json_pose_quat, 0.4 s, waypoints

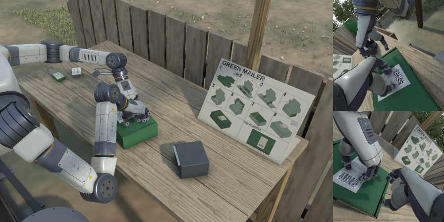R 495 -129 112, 1 0 -100, 100 -9 1, 57, tips 15 12 124, 26 86 125, 6 83 125, -10 40 66, -21 39 60. L 509 -18 91, -7 1 -100, 10 100 0, 34, tips 15 -23 124, 24 -71 125, 6 -73 126, -9 -40 66, -21 -39 60. Base. Camera 28 -958 956, 46 61 -64, 80 -61 -1
{"right": {"position": [0.495, -0.129, 0.112], "rotation": [0.003, 0.737, 0.676, 0.003], "gripper": 0.057, "thumb": [0.015, 0.012, 0.124], "index": [0.026, 0.086, 0.125], "middle": [0.006, 0.083, 0.125], "ring": [-0.010, 0.040, 0.066], "little": [-0.021, 0.039, 0.060]}, "left": {"position": [0.509, -0.018, 0.091], "rotation": [0.037, -0.048, -0.998, -0.002], "gripper": 0.034, "thumb": [0.015, -0.023, 0.124], "index": [0.024, -0.071, 0.125], "middle": [0.006, -0.073, 0.126], "ring": [-0.009, -0.040, 0.066], "little": [-0.021, -0.039, 0.060]}, "base": [0.000, 0.000, 0.000]}

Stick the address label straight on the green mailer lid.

{"right": {"position": [0.473, -0.193, 0.158], "rotation": [0.030, 0.737, 0.675, 0.026], "gripper": 0.050, "thumb": [0.015, 0.014, 0.125], "index": [0.024, 0.080, 0.126], "middle": [0.006, 0.080, 0.125]}, "left": {"position": [0.512, -0.018, 0.078], "rotation": [0.036, -0.047, -0.998, -0.002], "index": [0.024, -0.071, 0.126], "middle": [0.006, -0.071, 0.126], "ring": [-0.010, -0.040, 0.065]}}
